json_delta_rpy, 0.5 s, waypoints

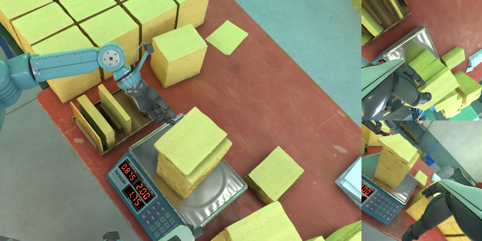R 405 -43 295, 0 0 -100, 100 0 0, 96, tips 15 -12 123, 21 106 124, 4 106 125. L 581 225 303, 29 -96 0, 1 0 100, 11, tips 15 -28 124, 15 -65 126, 7 -44 74. Base. Camera 299 -66 1075, 34 31 -89, 82 -56 12

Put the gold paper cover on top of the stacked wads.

{"right": {"position": {"x": 0.1, "y": -0.1, "z": -0.1}}, "left": {"position": {"x": 6.3, "y": -26.9, "z": 2.2}, "grip": 0.11, "thumb": {"thumb_x": 0.1, "thumb_y": 0.7, "thumb_z": 0.0}, "index": {"index_x": -0.1, "index_y": 0.2, "index_z": 0.0}, "middle": {"middle_x": 0.0, "middle_y": -0.1, "middle_z": 0.2}}}
